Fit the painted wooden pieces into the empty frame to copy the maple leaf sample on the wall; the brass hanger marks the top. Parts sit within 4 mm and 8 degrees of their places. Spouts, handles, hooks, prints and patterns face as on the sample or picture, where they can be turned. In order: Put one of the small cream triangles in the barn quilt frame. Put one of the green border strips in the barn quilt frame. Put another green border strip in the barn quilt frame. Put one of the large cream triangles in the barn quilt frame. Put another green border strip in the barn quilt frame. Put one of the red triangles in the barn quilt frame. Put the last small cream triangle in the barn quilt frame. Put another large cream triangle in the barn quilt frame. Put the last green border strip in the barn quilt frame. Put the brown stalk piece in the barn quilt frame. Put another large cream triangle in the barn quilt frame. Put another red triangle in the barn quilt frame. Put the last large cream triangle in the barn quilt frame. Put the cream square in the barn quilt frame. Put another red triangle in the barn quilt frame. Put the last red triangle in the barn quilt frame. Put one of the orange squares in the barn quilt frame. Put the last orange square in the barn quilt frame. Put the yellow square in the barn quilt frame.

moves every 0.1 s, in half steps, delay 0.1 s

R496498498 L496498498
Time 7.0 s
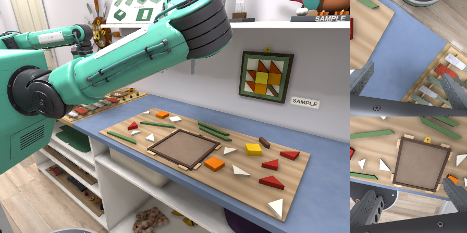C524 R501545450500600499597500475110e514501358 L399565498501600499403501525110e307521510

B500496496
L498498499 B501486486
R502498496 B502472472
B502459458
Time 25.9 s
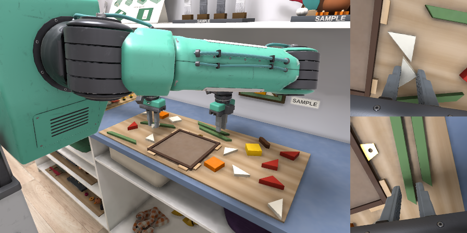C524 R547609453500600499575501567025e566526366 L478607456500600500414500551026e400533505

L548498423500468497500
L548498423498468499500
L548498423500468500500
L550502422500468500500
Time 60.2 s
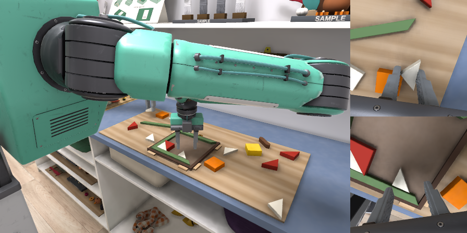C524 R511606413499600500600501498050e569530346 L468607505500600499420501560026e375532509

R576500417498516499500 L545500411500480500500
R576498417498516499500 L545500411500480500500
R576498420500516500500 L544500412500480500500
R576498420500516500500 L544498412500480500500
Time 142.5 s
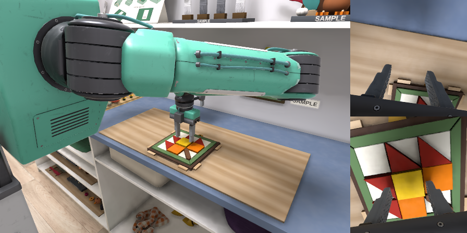C524 R507606433499600500579501439056e566528364 L524591485501600500579499438056e430535489

R522442482
R543454465
R560468451
R573478441e518478404
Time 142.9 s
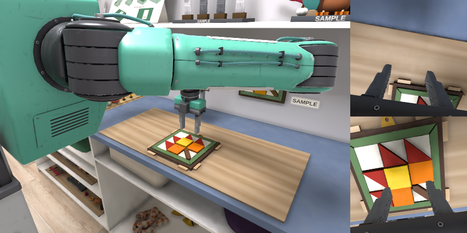C524 R516595427499600500579501439056e569521352 L524591485501600500579499439056e430536489

R577480439e513478400
R578482437e506480403
R576482440
R569482445
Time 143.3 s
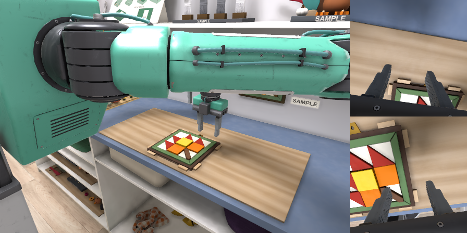C524 R531592415499600500579501439056e571517336 L524591485501600500579499439056e430536489

R560486451
R543490465
R527492478
R510494490
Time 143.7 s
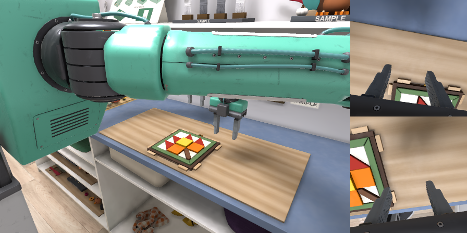C524 R542590407499600500579501439056e570516320 L524591485501600500579499439056e430536489

hold
R497498500
hold
hold
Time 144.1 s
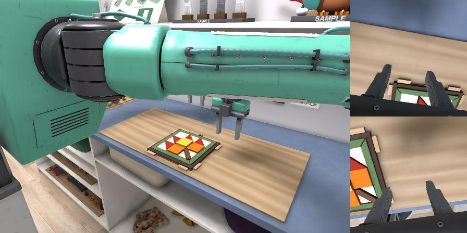C524 R543589406499600500579501439056e570516318 L524591485501600500579499439056e430536489

hold
hold
hold
hold
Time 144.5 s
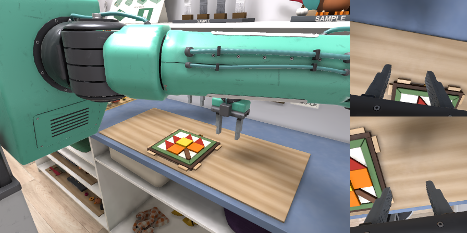C524 R543589406499600500579501439056e570516318 L524591485501600500579499439056e430536489

done
